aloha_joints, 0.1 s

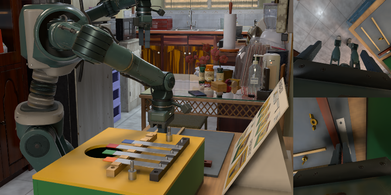R joints 91 80 -119 116 -103 65 71, 341 -378 70, 0 0 -100, -53 -85 0, 6. L joints 110 39 -88 110 -70 98 -108, 395 133 349, 0 0 -100, 0 -100 0, 110. Torso joints 444. Base. Camera 36 -1523 498, 21 95 -22, 98 -22 -1
[1.924, 0.683, -1.538, 1.917, -1.225, 1.714, -1.877, 1.00, 1.590, 1.404, -2.085, 2.030, -1.802, 1.129, 1.231, 0.05, 0.444, 0.000, 0.000, 0.000]

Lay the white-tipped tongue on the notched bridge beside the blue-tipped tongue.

[1.924, 0.683, -1.538, 1.916, -1.224, 1.714, -1.878, 1.00, 1.585, 1.404, -2.085, 2.026, -1.805, 1.123, 1.228, 0.07, 0.444, 0.000, 0.000, 0.000]
